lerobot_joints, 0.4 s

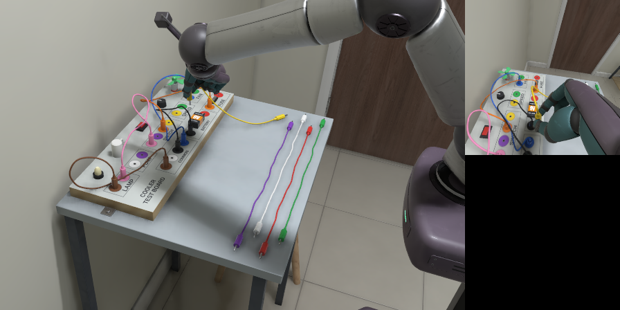R joints -33 46 -41 85 -20 49 130, 642 -79 983, 43 -11 -90, -25 -97 0, 0, tips 15 37 124, 16 58 125, 7 45 63, -11 43 56, -22 42 51. Torso joints 670. Base. Camera 288 787 1534, 22 -76 -61, -94 -32 7
{"j1.pos": -33.1, "j2.pos": 45.8, "j3.pos": -41.4, "j4.pos": 85.0, "j5.pos": -19.8, "j6.pos": 48.7, "j7.pos": 129.7, "grip.pos": 0, "thumb_x.pos": 14.7, "thumb_y.pos": 36.5, "thumb_z.pos": 124.1, "index_x.pos": 15.9, "index_y.pos": 57.7, "index_z.pos": 125.0, "middle_x.pos": 6.9, "middle_y.pos": 44.9, "middle_z.pos": 62.8, "ring_x.pos": -10.5, "ring_y.pos": 43.1, "ring_z.pos": 55.9, "little_x.pos": -22.1, "little_y.pos": 41.9, "little_z.pos": 51.0, "t1.pos": 669.7, "forward.pos": 0.0, "left.pos": 0.0, "turn_left.pos": 0.0}

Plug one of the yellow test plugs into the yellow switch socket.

{"j1.pos": -17.4, "j2.pos": 44.4, "j3.pos": -35.2, "j4.pos": 92.3, "j5.pos": -28.9, "j6.pos": 9.8, "j7.pos": 114.2, "grip.pos": 0, "thumb_x.pos": 16.1, "thumb_y.pos": 49.5, "thumb_z.pos": 119.9, "index_x.pos": 17.5, "index_y.pos": 45.3, "index_z.pos": 120.2, "middle_x.pos": 6.9, "middle_y.pos": 44.9, "middle_z.pos": 63.5, "ring_x.pos": -10.7, "ring_y.pos": 43.4, "ring_z.pos": 55.7, "little_x.pos": -21.7, "little_y.pos": 41.9, "little_z.pos": 50.9, "t1.pos": 669.7, "forward.pos": -0.2, "left.pos": 0.1, "turn_left.pos": 0.0}
